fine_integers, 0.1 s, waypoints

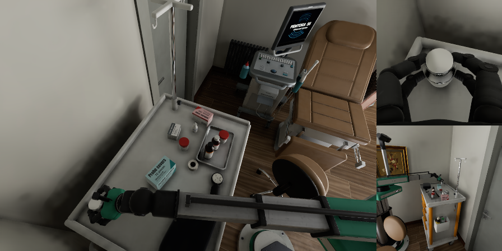R 507 922 1130, 37 68 -63, 88 -47 1, 36, tips 19 -25 145, 18 26 145, -18 34 146, -18 -33 146. Camera 266 695 1819, 54 -25 -80, -37 -93 4
50739,92195,113047,-21383,-12884,-10254,3572,1879,-2536,14453,1842,2636,14501,-1842,3390,14613,-1842,-3288,14581

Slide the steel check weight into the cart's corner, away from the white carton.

50427,93497,113151,-21309,-12822,-10288,2125,1842,-517,13695,1842,-661,13094,-1842,-742,12984,-1842,781,12975
